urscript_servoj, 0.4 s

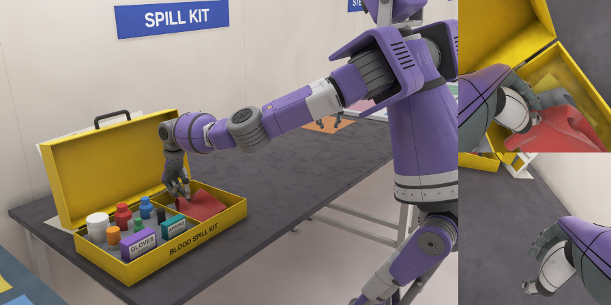R joints 91 82 -90 135 58 -44 28, 380 -214 172, 1 0 -100, 83 56 1, 36, tips 15 22 124, 24 72 125, 6 73 125, -10 40 66. L joints 75 41 -53 49 63 -79 3, 526 379 52, -56 -2 -83, -83 -2 56, 0, tips 15 -43 122, 23 -56 124, 5 -55 124, -10 -43 56. Torso joints 482. Base. Camera -418 1170 649, 65 -68 -35, -73 -68 -4
servoj([1.5848, 1.4346, -1.5717, 2.3536, 1.0129, -0.7750, 0.4942]) # right
rq_move(160) # right
set_thumb([0.015, 0.022, 0.124]) # right
set_index([0.024, 0.072, 0.125]) # right
set_middle([0.006, 0.073, 0.125]) # right
set_ring([-0.010, 0.040, 0.066]) # right
servoj([1.3052, 0.7089, -0.9288, 0.8544, 1.0943, -1.3850, 0.0562]) # left
rq_move(255) # left
set_thumb([0.015, -0.043, 0.122]) # left
set_index([0.023, -0.056, 0.124]) # left
set_middle([0.005, -0.055, 0.124]) # left
set_ring([-0.010, -0.043, 0.056]) # left
set_torso([0.482])
set_base([0.000, 0.000, 0.0000])

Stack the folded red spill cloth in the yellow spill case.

set_index([0.024, 0.073, 0.125]) # right
set_ring([-0.010, 0.040, 0.065]) # right
servoj([1.3103, 0.7110, -0.9279, 0.8607, 1.0927, -1.3916, 0.0603]) # left
rq_move(228) # left
set_thumb([0.015, -0.033, 0.124]) # left
set_index([0.024, -0.062, 0.125]) # left
set_middle([0.007, -0.062, 0.125]) # left
set_ring([-0.010, -0.041, 0.063]) # left
